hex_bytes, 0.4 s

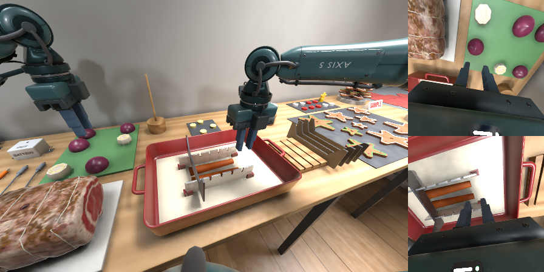R 116 244 309, -1 100 0, 95 1 30, 22. L -324 187 313, 0 100 0, -29 0 96, 29. Base. Head -3 34. Camera 339, 0 56 83, 100 0 0

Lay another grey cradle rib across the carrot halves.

7D5CC77F380681C7FECCC800800800800800800BCE800800800800800
